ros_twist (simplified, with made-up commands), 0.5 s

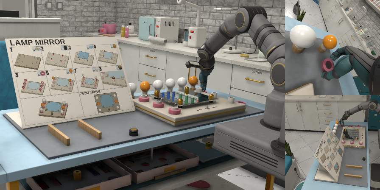R 623 -190 872, 0 0 -100, 66 -75 0, 52, tips 13 6 105, 20 70 105, 6 71 105. Base. Camera -549 951 1234, 80 -55 -24, -56 -83 4

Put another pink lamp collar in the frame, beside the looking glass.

twist: {linear: {x: 0.000, y: 0.000, z: -0.003}, angular: {x: 0.00, y: 0.00, z: 0.00}}
gripper: {position: 0.036}
thumb: {thumb_x: 0.000, thumb_y: 0.010, thumb_z: 0.000}
index: {index_x: 0.000, index_y: -0.014, index_z: 0.000}
middle: {middle_x: 0.000, middle_y: -0.014, middle_z: 0.000}
cmd_vel: {linear: {x: 0.000, y: 0.000}, angular: {z: 0.000}}
